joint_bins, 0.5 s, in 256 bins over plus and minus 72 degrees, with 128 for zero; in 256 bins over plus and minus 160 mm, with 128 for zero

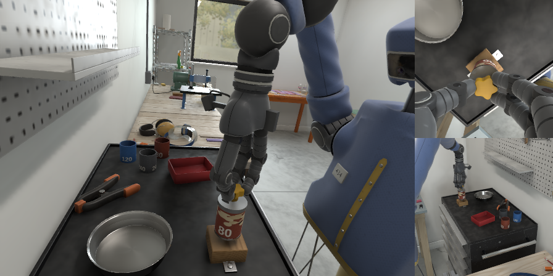R joints 153 2 -119 107 -43 53 -26, 562 174 152, 0 0 -100, -68 -73 0, 20, tips 0 -22 176, 15 20 178, -15 20 177. Torso joints 496. Camera 685 534 385, -16 -92 -36, -99 13 10

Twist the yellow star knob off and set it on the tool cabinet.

139 122 114 130 154 132 38 8 128 128 128 128 128 128 128 128 128 128
